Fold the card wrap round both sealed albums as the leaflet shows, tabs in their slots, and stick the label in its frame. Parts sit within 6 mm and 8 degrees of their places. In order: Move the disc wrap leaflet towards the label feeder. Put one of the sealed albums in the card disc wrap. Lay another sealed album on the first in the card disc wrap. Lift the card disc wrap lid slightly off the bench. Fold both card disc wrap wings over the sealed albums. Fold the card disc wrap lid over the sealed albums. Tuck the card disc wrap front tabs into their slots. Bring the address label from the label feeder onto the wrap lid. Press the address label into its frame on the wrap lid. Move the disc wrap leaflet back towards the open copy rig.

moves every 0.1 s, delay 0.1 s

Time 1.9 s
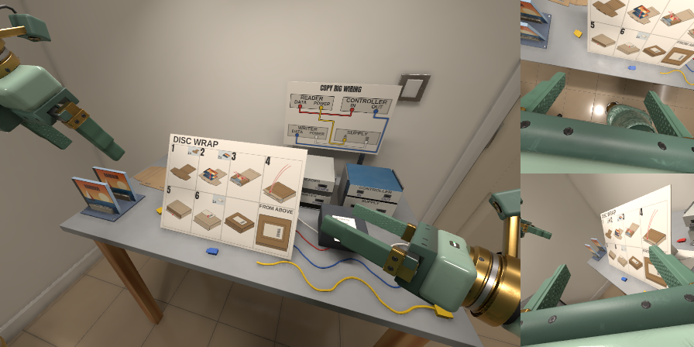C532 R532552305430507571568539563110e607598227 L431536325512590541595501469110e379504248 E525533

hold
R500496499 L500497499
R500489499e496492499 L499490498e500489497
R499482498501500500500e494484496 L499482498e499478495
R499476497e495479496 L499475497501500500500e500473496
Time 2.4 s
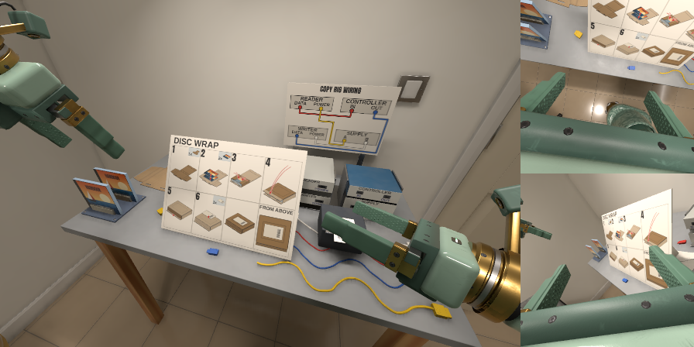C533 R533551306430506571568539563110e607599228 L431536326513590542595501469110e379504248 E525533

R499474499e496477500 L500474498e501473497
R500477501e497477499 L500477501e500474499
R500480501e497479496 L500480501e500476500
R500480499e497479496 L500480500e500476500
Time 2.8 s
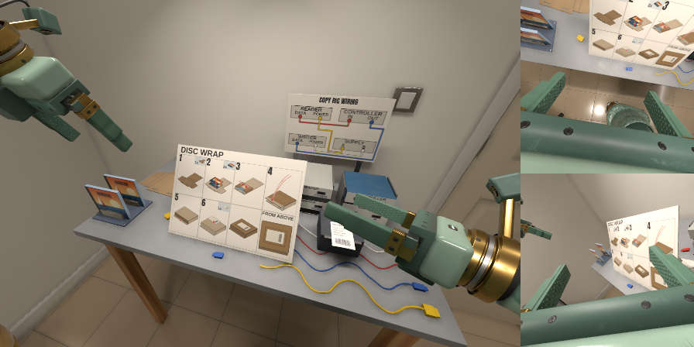C533 R534549309430506571568538563110e607598231 L433534330512590542595501469110e381502251 E525533

R500482499e497480495 L500481500e500477500
R501485501e497481494 L501483501e499478501
R501490501499500500500e497484492 L501489501e499480502
R500496501 L501496501499500500500e499489501
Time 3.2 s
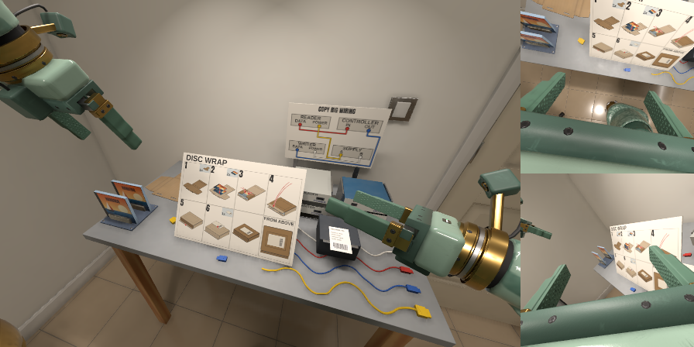C532 R536551313430506571568538563110e607598232 L435535333512590542595501469110e383500254 E525533

R500500500 L500500500e500498501
Le500501499
hold
hold
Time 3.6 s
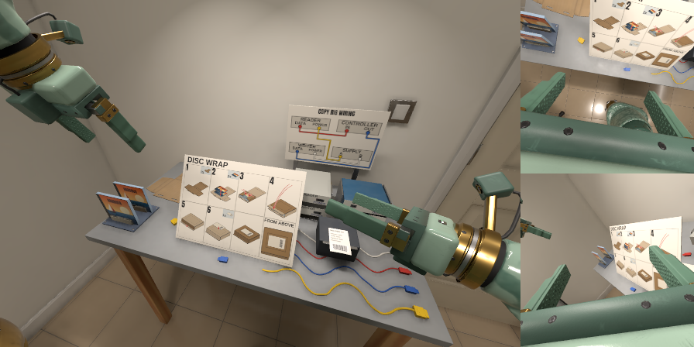C533 R536552313430507571568539562110e607598231 L435537334512590541595501469110e383499255 E525533

B500501500
B502505501
B505513502
B508521502
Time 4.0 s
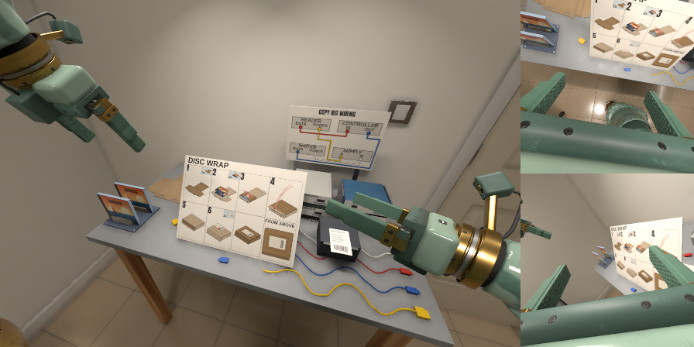C532 R536552313430506571568539563110e607598231 L435537334512590541595501469110e383499255 E525533

B510529503
B513536504
B516542505
B518548505
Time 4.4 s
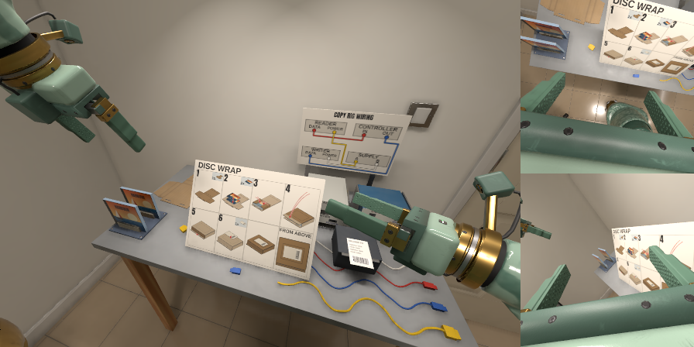C532 R536552313430506571568539563110e608598230 L435537334512590541595501469110e385499254 E525533

B519553506
B520557507
B522561507
B523563507
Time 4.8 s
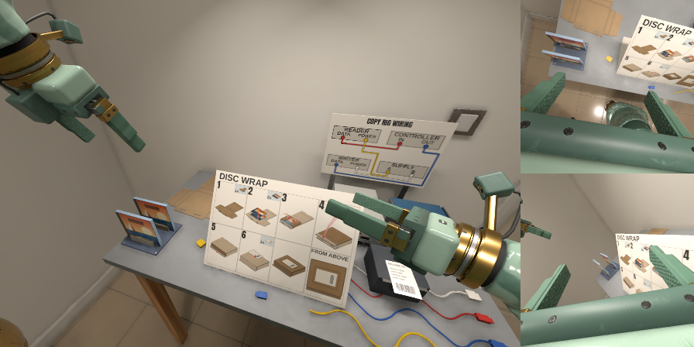C532 R536552313430507571568539563110e609598229 L435537334512590541595501469110e385499253 E525533

B523564507
B523564507
B523563507
B523562507
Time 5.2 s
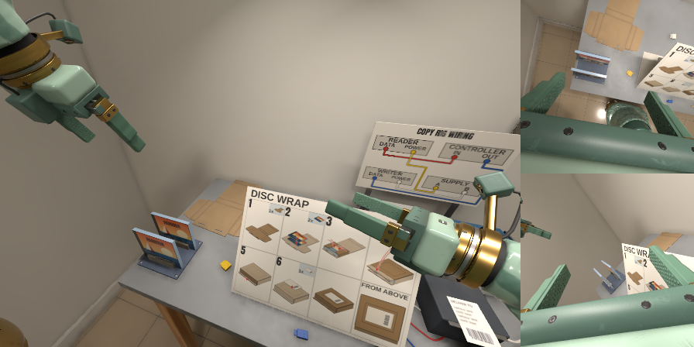C532 R536552313430507571568539563110e610598228 L435537334512590541595501469110e386499253 E525533

B522560507
B520556506
B519551506
B517545505
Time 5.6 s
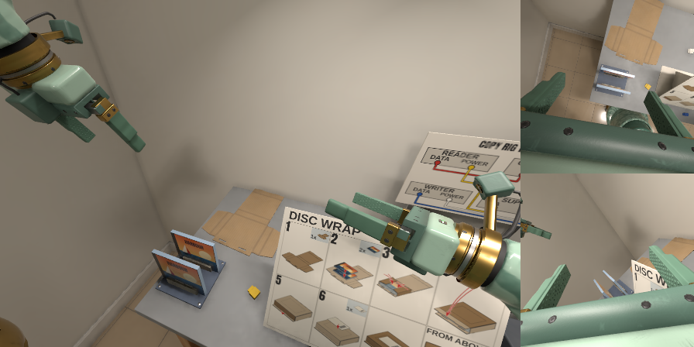C533 R536552313430507571568539562110e609598229 L435537334512590541595501469110e385499253 E525533

B514539504
B512532504
B509525503
B506518502
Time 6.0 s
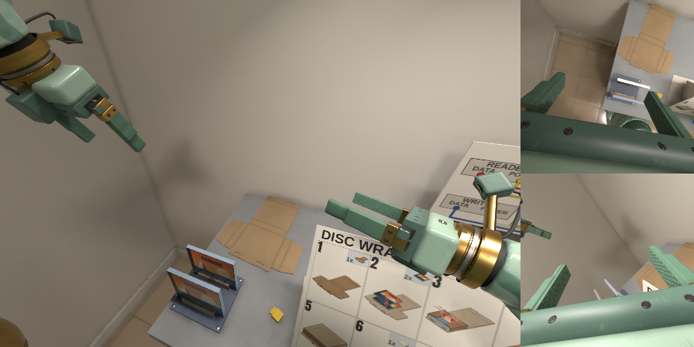C533 R536552313430507571568539562110e608598230 L435537334513590541595501469110e384499254 E525533

B503510501
hold
hold
hold
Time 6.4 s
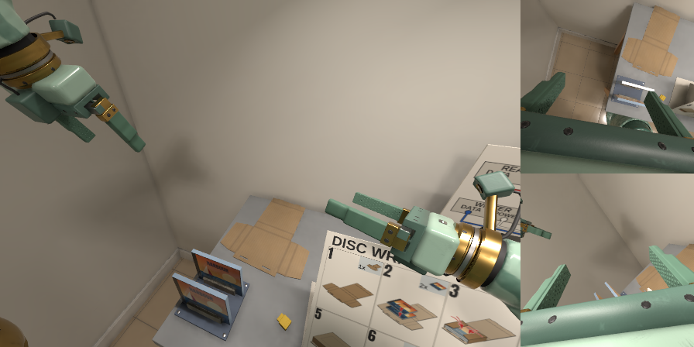C532 R536552313430507571568539562110e607598231 L435537334512590541595501469110e383499255 E525533

hold
hold
hold
L504501500500502498500
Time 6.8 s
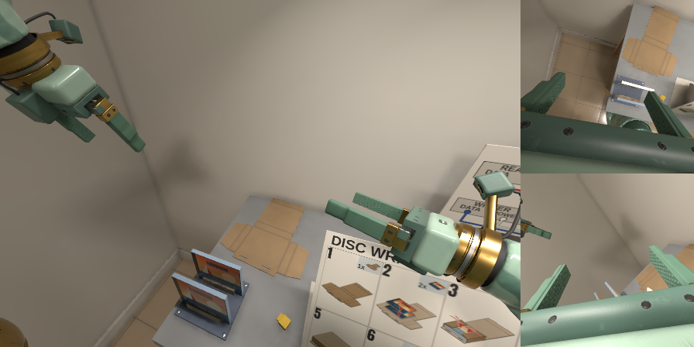C533 R536552313430507571568539562110e607598231 L435537334512590541595501469110e383499255 E525533

L510503502500507495500e496506504
L516505504500511491500e494509507
L522504506501515487500e491515510
L530503508503519482500e489521514
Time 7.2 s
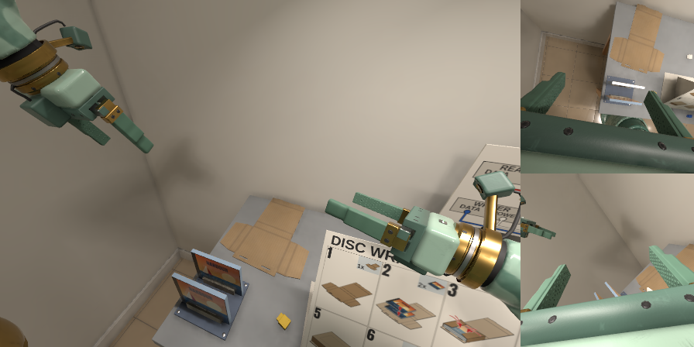C532 R536552313430507571568539563110e607598231 L440539335527588539590492458110e381501257 E525533

L536501510505521478500e488525518
L540496511508522474500e488529521
L543489513511521470500e489534525
L543482518514517467500e491538529
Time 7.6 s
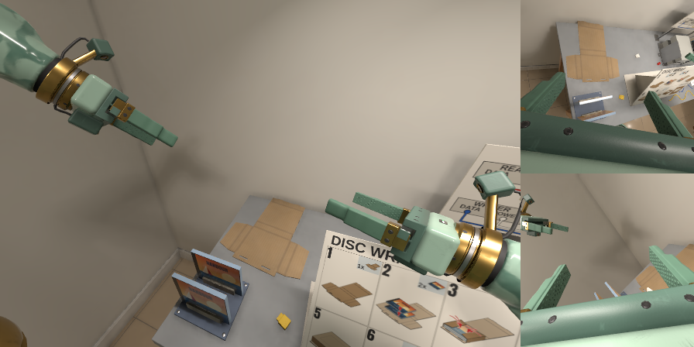C532 R536552313430507571568539562110e607598231 L457538340566568532565469430110e376512265 E525533

L540478524515512464500e494542531
L534477529515506464500e499543533
L528479537514498466500e504542534
L525487544511491469500
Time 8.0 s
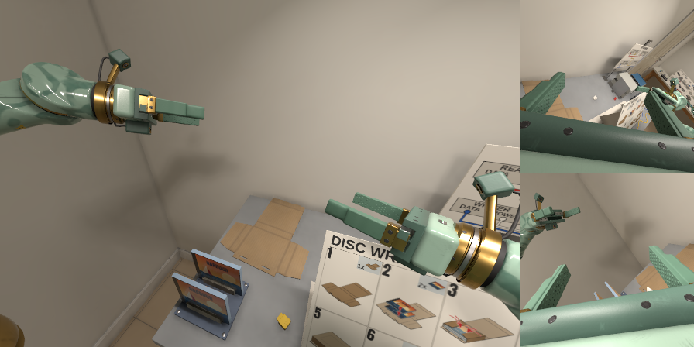C532 R536552313430507571568539562110e607598231 L473529352593518531535461415110e374529279 E525533

L523501549506485475500
L525518550501482483500
L529536547496481492500
L536551540493482501500e532532536
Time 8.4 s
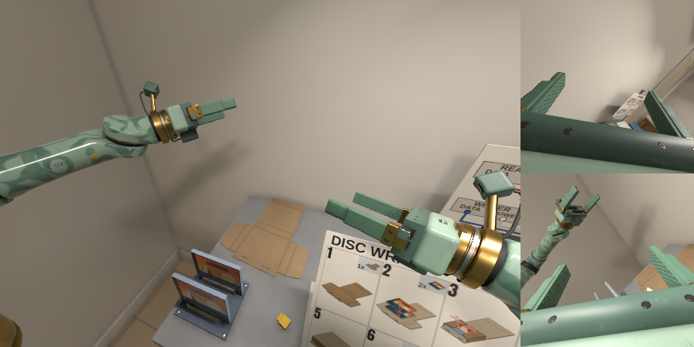C532 R536552313430507571568539562110e607598231 L484535373585488552542455421110e381548296 E525533

L542561526491486510500e535531533
L550580515487489519500e540530532
L550577499488496525500e539524527
L543566487492501527500e535514522
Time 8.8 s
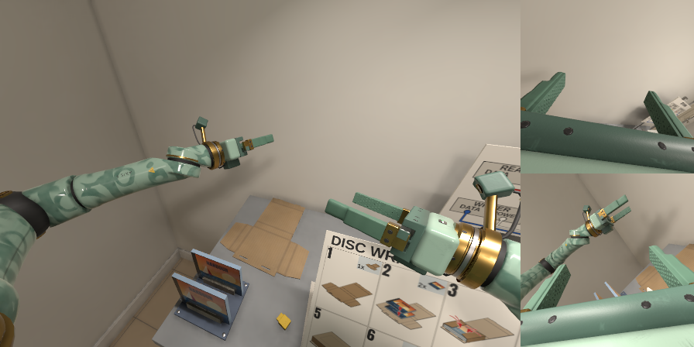C533 R536552313430507571568539562110e607598231 L502564383574511566563455437110e396561310 E525533

L535558481495504529500e532507519
L526547480498506528500e528503516
L520539479499508526500e524501513
L515531480499509523500e520501510
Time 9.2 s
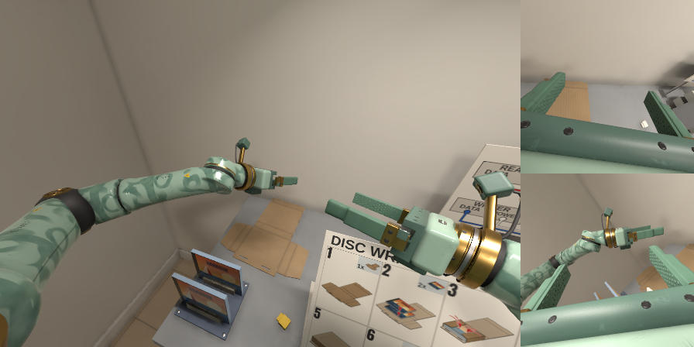C532 R536552313430507571568539562110e607598231 L517588374567546559572481433110e410566319 E525533

L511524482499508519500
L507518485500507514500
L504511490500505509500
L502505495500503505500
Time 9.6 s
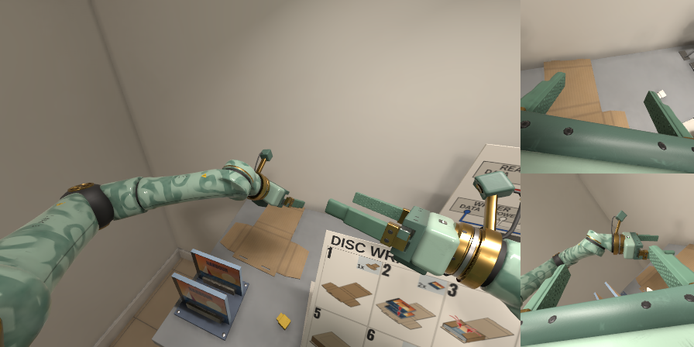C532 R536552313430507571568539562110e607598231 L521598367559563551566498425110e418566322 E525533

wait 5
L500499499
hold
hold
hold
E513499
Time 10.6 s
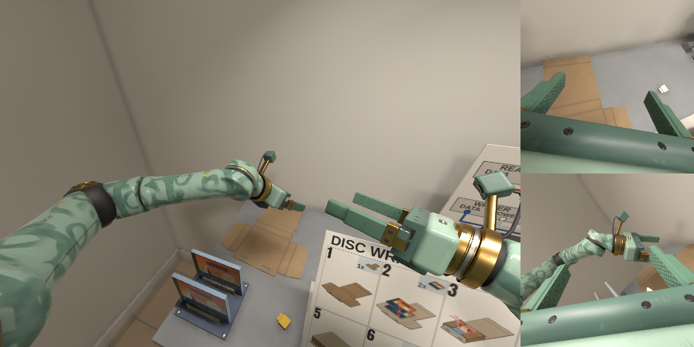C532 R536552313430507571568539562110e607598231 L521598366558564550565500424110e419565323 E525533

E536496
E557494
E560494
E542495
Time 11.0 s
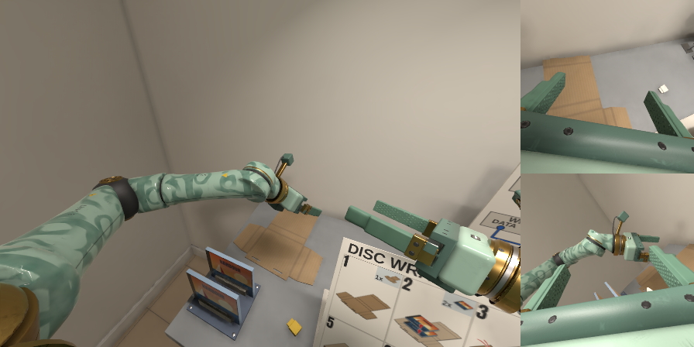C532 R546552309439507579575539554110e606598219 L538599363564564542555500417110e431566332 E531532

hold
hold
hold
L499499500
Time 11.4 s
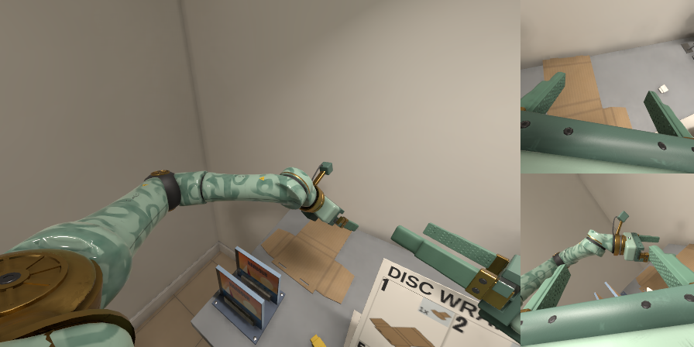C531 R557553301451507587582539543110e604598203 L557599356569564533543500410110e446566341 E540531

hold
hold
E498501
E483509
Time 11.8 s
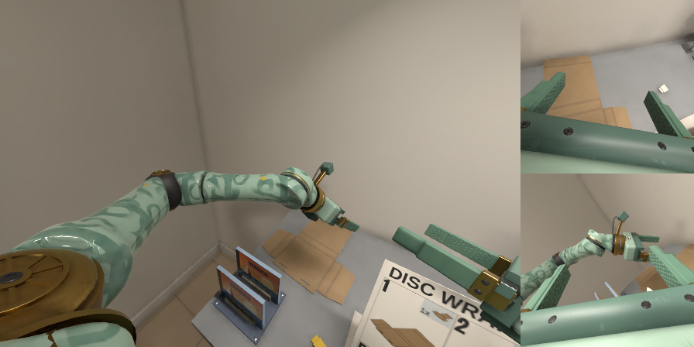C531 R557553301452507587582539542110e604598203 L557599356569564532542500409110e446566341 E540531

E454522
E419538
E390550
E375558
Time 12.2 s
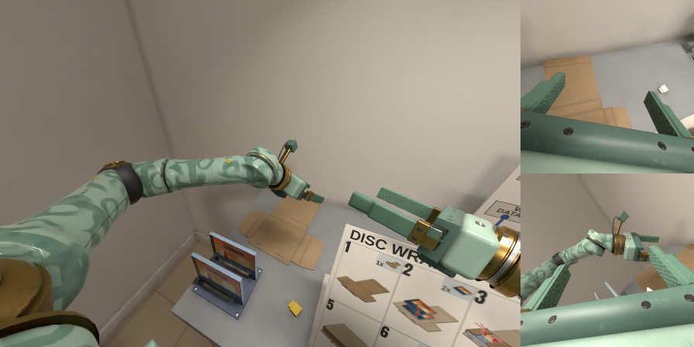C537 R540550312433507574570539560110e607596227 L527597366560564547562500421110e423564327 E527537

E376557
E392550
E423536
hold
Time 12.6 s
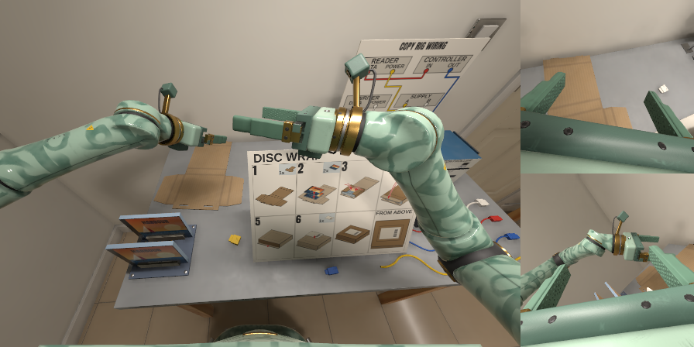C551 R493546323405507532532539587110e594591282 L456592363529564571592500462110e385559278 E497551

hold
hold
hold
hold
hold
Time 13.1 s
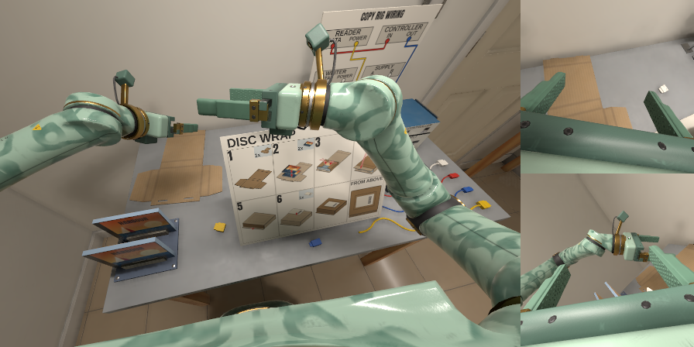C553 R484545322403507522523539589110e588590292 L443591359522564573596500471110e381558266 E491553

hold
R506499503499495495493
R512499506498490489487
R518500509498488487500
R521502511498488488493
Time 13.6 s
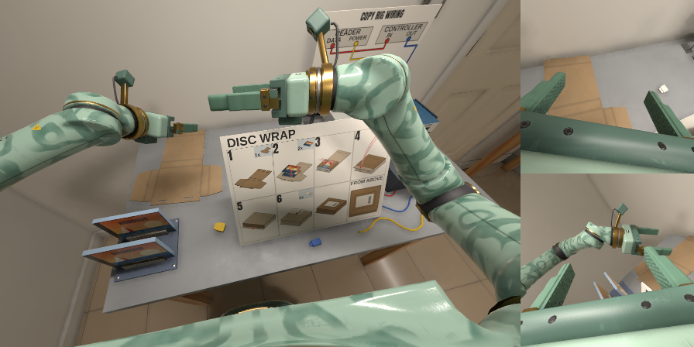C553 R488545324402517512518538591097e592584296 L443591359522564573596500471110e380558266 E491553

R523503512498488488500
R525505514498488488493
R527507515498488488500
R528509515498488487494
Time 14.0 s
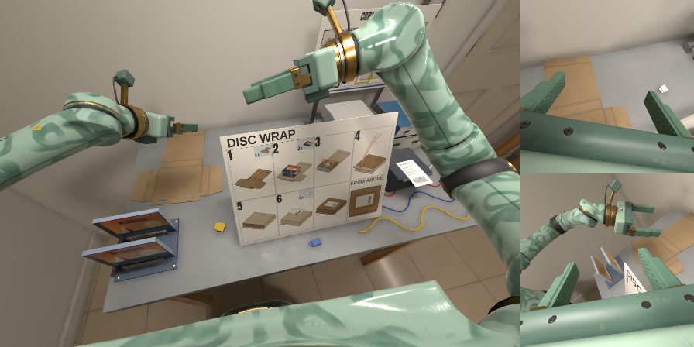C553 R498547330406535493508539592083e598572301 L443591359522564573596500471110e381558266 E491553

R529510515498488487500
R529511515498488488493
R528513515499488488500
R527514513499488488493
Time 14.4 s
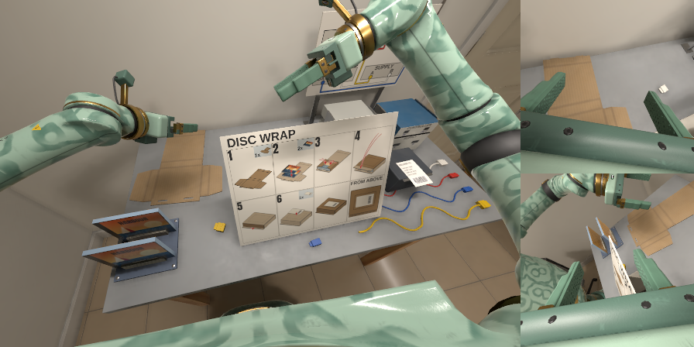C553 R511551337417551475498541591070e601561304 L443591359522564573596500471110e380558266 E491553

R526515512498488487500
R524516510498488487494
R521516508498488487500
R519517506498488487493
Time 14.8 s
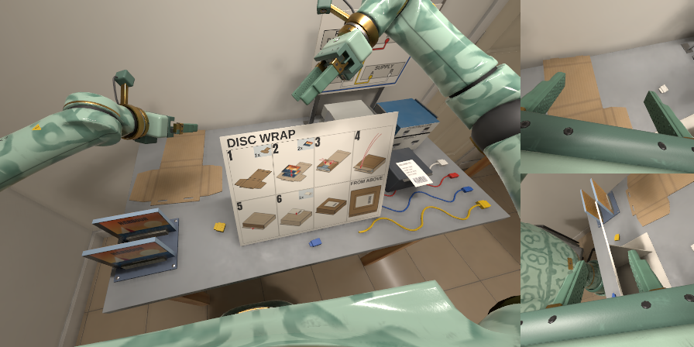C553 R522559342434564460490545589057e599550308 L443591359522564573596500472110e380558266 E491553

R515517503499487488500
R511515500499488489500
R506509499499493493500
R502503499500498497500
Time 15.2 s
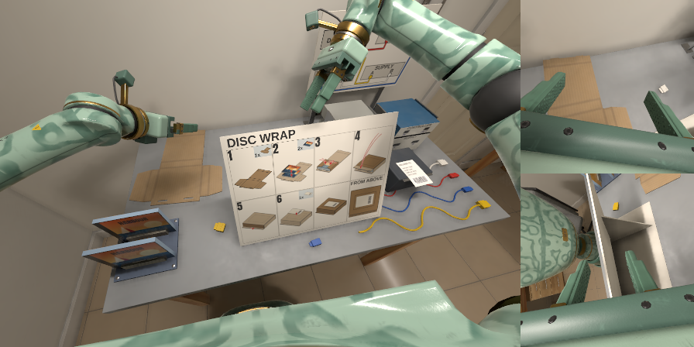C553 R528565343454572448482550585050e593541312 L443591359522564573596500471110e381558266 E491553

hold
hold
hold
hold
R493511485500500500490
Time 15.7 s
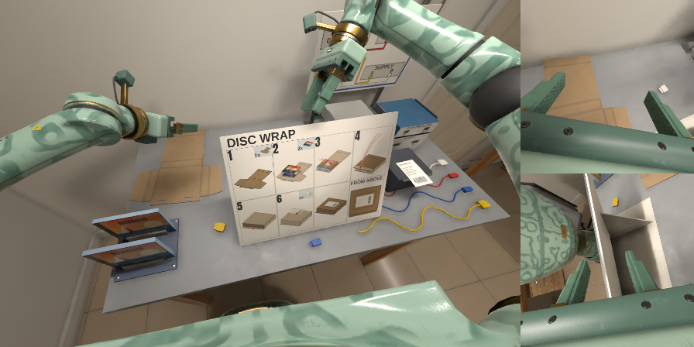C553 R529566343455573448483550585050e593541312 L443591359522564573596500471110e381558266 E491553

R486522472500500500480
R485524473
R486522480500500501494
R487520485
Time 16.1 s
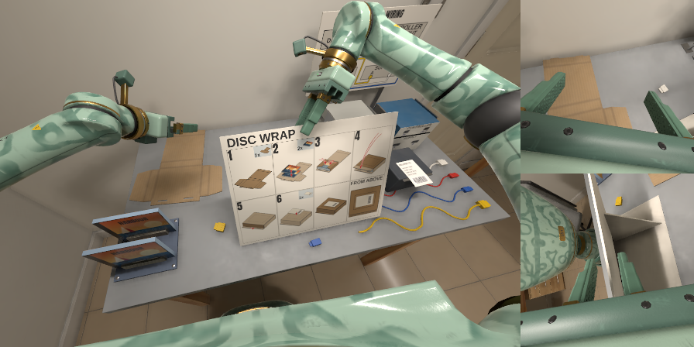C553 R523575334455573448483550585024e596549310 L443591359522564573596500471110e380558266 E491553

R490515488500500500500
R495507493
R498502497
R500500499
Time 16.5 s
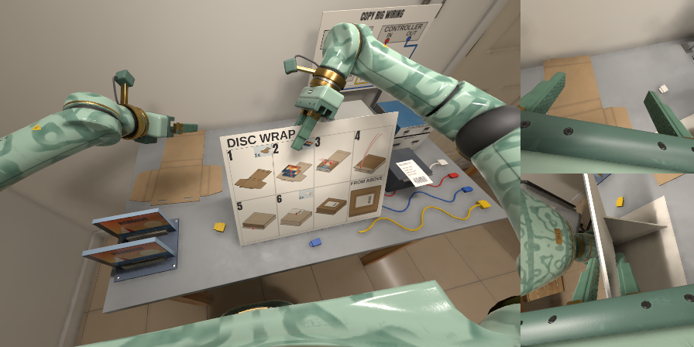C553 R520580330455573448483550585024e596554309 L443591359522564573596500471110e380558266 E491553

R500499500500500500476
hold
R500500499
hold
hold
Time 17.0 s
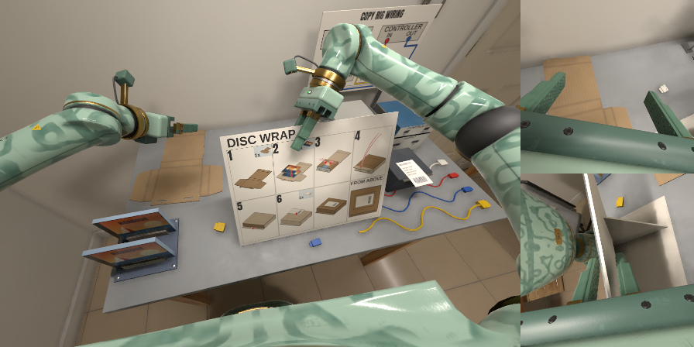C553 R519580330455573448483550585024e596554309 L443591359522564573596500471110e381558266 E491553

hold
R500497500
R500490500
R501483499500501500500
